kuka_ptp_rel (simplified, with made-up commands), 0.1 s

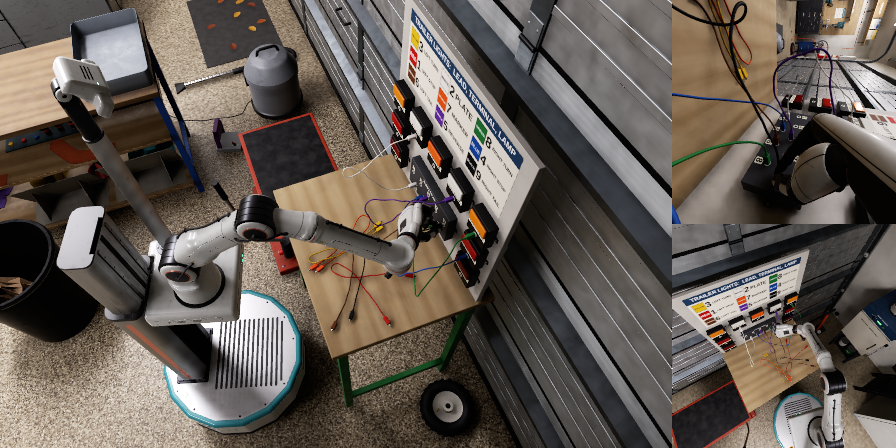R joints 6 44 80 -83 -67 15, 846 127 181, 79 26 -55, -31 95 0, 0, tips 21 53 177, 23 80 178, 9 65 89, -14 62 79, -31 60 72. Torso joints 578. Base. Camera 557 -707 1564, -2 53 -85, 100 -5 -5

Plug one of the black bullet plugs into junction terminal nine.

PTP_REL {A1 -0.08, A2 0.37, A3 -0.55, A4 -0.10, A5 0.03, A6 0.22}
